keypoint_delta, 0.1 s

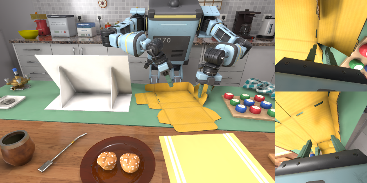R 176 351 827, 44 90 -3, 6 1 100, 64. L 344 400 763, -8 100 0, 100 8 -3, 30. Base. Camera 442, 0 44 90, 100 0 0

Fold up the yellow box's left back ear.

R500500500 L508502496480503500481494495 B500500500
